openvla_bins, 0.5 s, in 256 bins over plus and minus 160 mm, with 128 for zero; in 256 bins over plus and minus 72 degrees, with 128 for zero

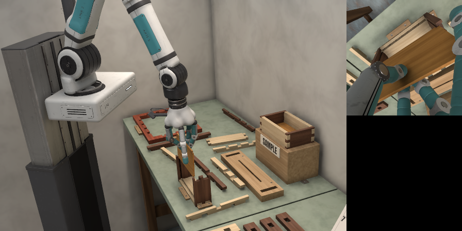R 38 103 1298, 15 90 40, 94 -26 23, 2, tips 0 -7 146, 89 -29 145, 6 8 148, -6 8 148, -89 -29 145. Camera 787, -10 -92 -39

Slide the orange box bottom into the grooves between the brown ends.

128 129 128 130 128 125 1 128 128 128 128 128 128 128 128 128 128 128 128 128 128 128
